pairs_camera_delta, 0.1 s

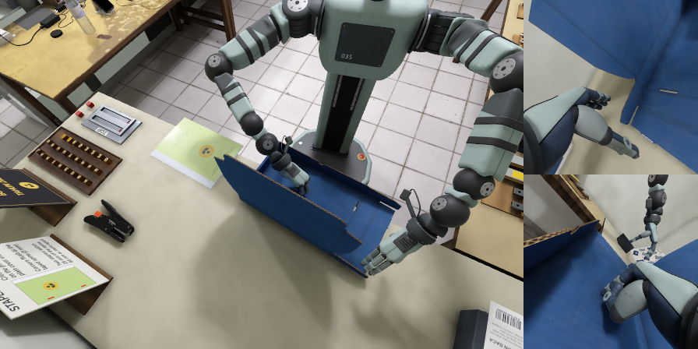R 140 49 870, 29 64 71, 67 40 -63, 0, tips 18 37 68, 15 39 104, 5 36 63, -8 34 55. L 303 207 679, -5 55 84, 84 -43 34, 81, tips 12 10 103, 17 -89 104, 3 -89 106, -10 -90 102. Base. Camera 1606, -6 -48 -87

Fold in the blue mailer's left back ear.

R: position x=+0 y=+0 z=+1 rotation rx=+0.0 ry=-0.1 rz=+0.0 thumb thumb_x=+0 thumb_y=+0 thumb_z=+0 index index_x=-1 index_y=+2 index_z=+1 middle middle_x=+0 middle_y=+0 middle_z=+0 ring ring_x=+0 ring_y=+0 ring_z=+0 | L: position x=-17 y=+27 z=-6 rotation rx=-0.5 ry=-0.1 rz=-0.5 thumb thumb_x=+0 thumb_y=-1 thumb_z=+0 index index_x=+0 index_y=+1 index_z=+0 middle middle_x=+0 middle_y=+0 middle_z=+0 ring ring_x=+0 ring_y=+0 ring_z=+0 | base forward=+0 left=+0 turn_left=+0.0
